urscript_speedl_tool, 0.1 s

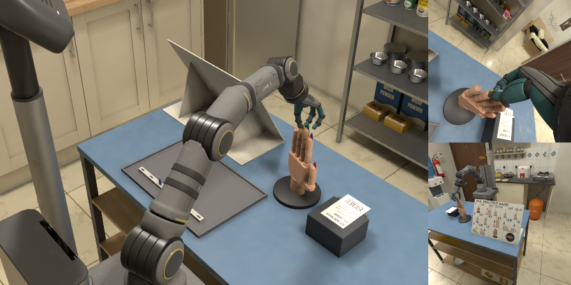R 238 872 1254, -7 100 -4, 92 9 39, 13, tips 21 33 104, 18 49 103, 4 68 106. Base. Camera 1111, 0 59 80, 100 0 0

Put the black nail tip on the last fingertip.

speedl(in_tool([0.000, 0.000, 0.000, 0.00, 0.00, 0.00]), a=5)
rq_move(204)
set_thumb([-0.014, -0.006, 0.000])
set_index([0.003, 0.025, 0.010])
set_middle([0.000, 0.000, 0.000])
set_base([0.000, 0.000, 0.00])
